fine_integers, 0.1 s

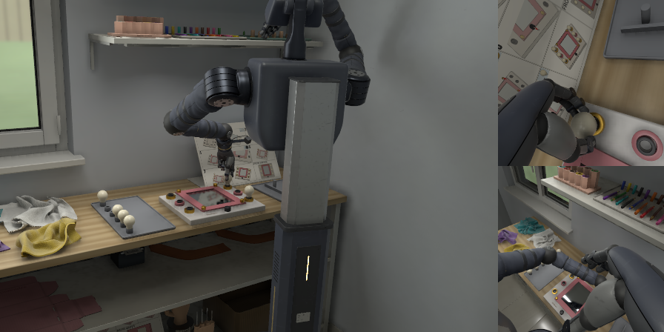R 288 -29 1459, -33 38 -87, 76 65 0, 96, tips 15 -12 123, 21 106 124, 4 106 125, -13 107 122, -28 104 102. L 572 52 837, -22 11 -97, -86 43 25, 31, tips 15 -23 124, 24 -69 125, 6 -69 125, -10 -42 56, -22 -41 51. Base. Camera -1414 618 1503, 91 -30 -28, -30 -95 5
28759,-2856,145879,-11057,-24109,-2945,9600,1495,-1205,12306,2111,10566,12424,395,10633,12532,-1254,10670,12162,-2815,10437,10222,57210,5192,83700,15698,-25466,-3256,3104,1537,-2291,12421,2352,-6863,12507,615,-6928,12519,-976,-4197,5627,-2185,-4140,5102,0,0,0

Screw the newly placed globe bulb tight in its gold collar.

28797,-2849,145869,-11057,-24110,-2938,9600,1492,-1200,12307,2112,10562,12425,393,10631,12533,-1256,10666,12164,-2816,10434,10224,57367,5215,83599,10297,-28586,-3514,1567,1517,-4058,12021,2259,-6070,12308,615,-6091,12229,-1076,-4264,5560,-2126,-4071,5123,-3,0,-4
